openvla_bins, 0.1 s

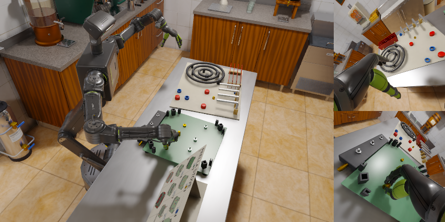R -1 176 1318, -4 76 65, 32 -60 73, 7, tips 14 33 124, 24 55 125, 6 57 125, -10 43 56, -22 41 51. L 28 -434 1696, -3 76 65, -100 -4 0, 96, tips 15 12 123, 21 -106 124, 4 -106 125, -13 -107 122, -28 -104 102. Base. Camera 1948, 3 -76 -65

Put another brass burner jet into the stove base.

128 128 128 128 156 152 0 128 128 128 128 128 128 128 128 128 128 128 128 128 128 128 128 128 128 128 128 128 255 128 128 128 128 128 128 128 128 128 128 128 128 128 128 128 128 128 128
